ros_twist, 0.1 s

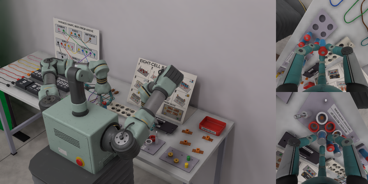R 467 -17 78, -1 0 -100, -26 96 0, 34, tips 0 -26 147, 21 12 147, -20 12 147. L 443 269 141, 0 0 -100, 30 95 0, 20, tips 0 20 146, 13 -8 146, -16 -9 146. Base. Camera -717 -860 1263, 67 51 -55, 59 -81 -3

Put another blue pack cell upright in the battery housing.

right_twist: {linear: {x: -0.008, y: -0.092, z: 0.124}, angular: {x: 0.80, y: -0.07, z: 0.26}}
right_gripper: {position: 0.051}
right_thumb: {thumb_x: 0.000, thumb_y: 0.000, thumb_z: 0.000}
right_index: {index_x: 0.000, index_y: 0.000, index_z: 0.000}
right_middle: {middle_x: 0.000, middle_y: 0.000, middle_z: 0.000}
left_twist: {linear: {x: 0.014, y: -0.195, z: 0.116}, angular: {x: 0.02, y: 0.02, z: -0.35}}
left_gripper: {position: 0.005}
left_thumb: {thumb_x: 0.000, thumb_y: 0.000, thumb_z: 0.000}
left_index: {index_x: 0.000, index_y: 0.000, index_z: 0.000}
left_middle: {middle_x: 0.000, middle_y: 0.000, middle_z: 0.000}
cmd_vel: {linear: {x: 0.000, y: 0.000}, angular: {z: 0.00}}
